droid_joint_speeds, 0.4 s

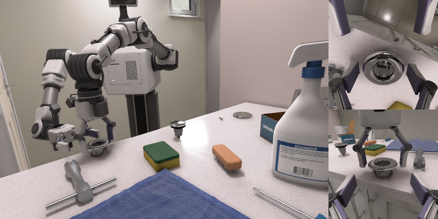R joints 100 -15 65 120 -73 30, 703 101 29, 31 95 -1, 95 -31 0, 96. L joints 113 -9 49 3 -63 75, 721 160 28, 0 1 -100, -93 36 0, 86. Torso joints 641. Camera 1187 478 262, -94 -23 -26, -22 97 -6

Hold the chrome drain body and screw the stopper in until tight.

[0.00, 0.00, 0.00, 0.00, 0.00, 0.00, 0.00, 0.09, 0.00, 0.01, 0.01, -0.08, -0.01, 0.10, 0.000]
